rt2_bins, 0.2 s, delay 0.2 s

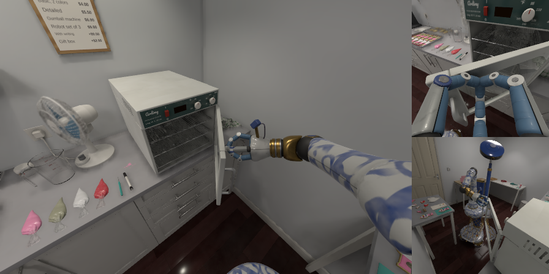R 396 305 348, -4 94 -34, 88 -13 -47, 0, tips 0 -8 132, 6 3 133, -7 3 133. Base. Head 28 37. Camera 17 192 686, 71 38 -60, 47 -88 0

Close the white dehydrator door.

0 117 165 128 128 127 123 255 128 128 128 128 128 128 128 128 128 128 128 128 128 128
